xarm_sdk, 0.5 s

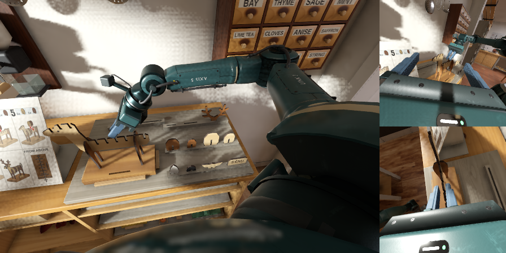R 500 -95 195, 34 58 -74, 86 -50 0, 15. L 539 213 279, 12 -99 10, -99 -12 1, 110. Base. Head -40 44. Camera 93 -52 539, 56 -46 -69, -64 -77 0
right.set_servo_cartesian([500.4, -95.2, 195.0, 180.0, -42.5, 59.7])
right.set_gripper_position(119)
left.set_servo_cartesian([538.9, 213.4, 278.8, 3.1, -84.1, 93.6])
left.set_gripper_position(850)
base.move(0.0, 0.0, 0.0)
head.move(-39.7, 43.6)

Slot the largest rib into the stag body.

right.set_servo_cartesian([454.9, -192.2, 200.8, 179.9, -44.9, 59.6])
right.set_gripper_position(158)
left.set_servo_cartesian([538.8, 213.0, 279.0, 3.0, -84.1, 93.7])
base.move(-0.1, 0.0, 0.0)
